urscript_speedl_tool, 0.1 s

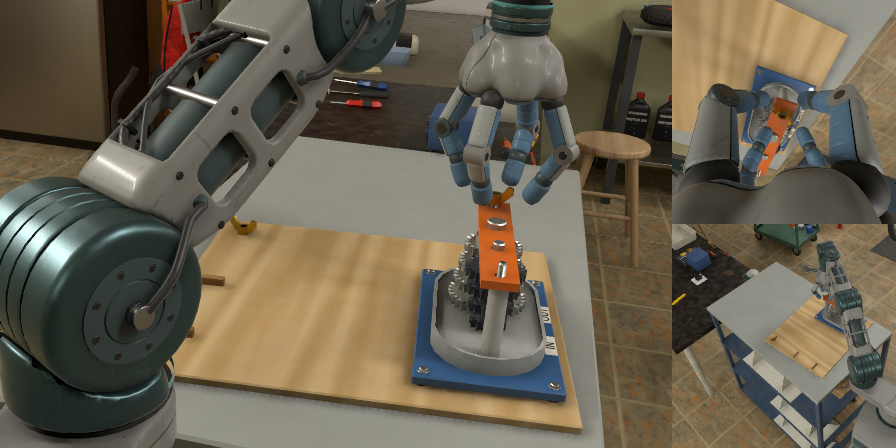R 190 288 824, 0 100 0, 83 0 -56, 58, tips 0 -38 157, 37 0 157, 0 38 157, -37 0 157. Base. Camera 436, 2 39 92, 100 -5 0

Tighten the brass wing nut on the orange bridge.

speedl(in_tool([0.020, -0.012, -0.009, 0.27, -0.07, -0.52]), a=5)
rq_move(163)
set_thumb([0.000, 0.000, 0.000])
set_index([0.000, 0.000, 0.000])
set_middle([0.000, 0.000, 0.000])
set_ring([0.000, 0.000, 0.000])
set_base([0.000, 0.000, 0.00])
